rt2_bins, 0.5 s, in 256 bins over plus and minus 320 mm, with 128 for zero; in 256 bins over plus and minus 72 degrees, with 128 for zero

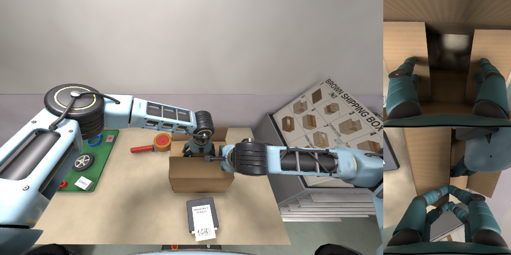R 387 -129 274, 48 2 -88, 88 3 48, 0, tips 18 -4 131, 19 7 131, -19 7 131, -19 -4 130. L 442 -33 206, 10 1 -99, 4 -100 0, 112, tips 19 66 131, 19 -66 131, -19 -67 131, -19 67 131. Base. Head 0 50. Camera 129 -2 754, 65 0 -76, 0 -100 0

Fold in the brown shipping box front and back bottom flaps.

0 134 129 118 129 116 128 255 128 128 128 128 128 128 128 128 128 128 128 128 140 137 164 129 103 128 0 128 128 128 128 128 128 128 129 128 128 127 128 128 128 128 128 128
